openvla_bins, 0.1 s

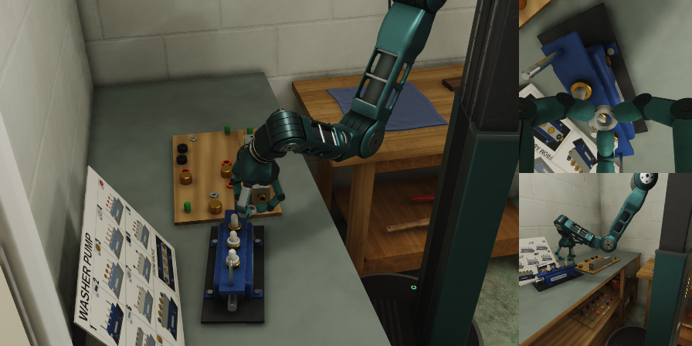R -19 86 1269, -11 86 50, 61 46 -65, 22, tips 0 -21 136, 16 9 135, -16 9 135. Base. Camera 934, -2 -82 -57

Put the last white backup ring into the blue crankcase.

121 126 129 133 130 121 13 128 128 128 128 128 128 128 128 128 128 128 128
